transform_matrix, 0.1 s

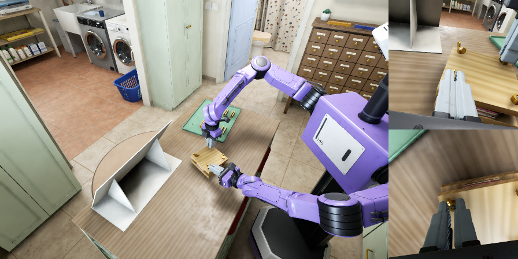R 542 -279 76, 0 0 -100, -46 89 0, 10. L 571 -134 73, 56 -78 -26, -81 -58 0, 2. Base. Camera 771 449 868, -14 -73 -67, -98 20 -1
right matrix: -0.889 -0.457 0.000 0.542 -0.457 0.889 -0.001 -0.279 0.001 -0.001 -1.000 0.076; gripper: 0.010
left matrix: 0.151 -0.811 0.565 0.571 -0.209 -0.585 -0.784 -0.134 0.966 0.000 -0.258 0.073; gripper: 0.002
base: 0.000 0.000 0.000

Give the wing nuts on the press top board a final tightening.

right matrix: -0.900 -0.436 -0.001 0.543 -0.436 0.900 -0.002 -0.279 0.001 -0.001 -1.000 0.076; gripper: 0.000
left matrix: 0.152 -0.812 0.564 0.569 -0.209 -0.584 -0.785 -0.134 0.966 0.001 -0.258 0.073; gripper: 0.000
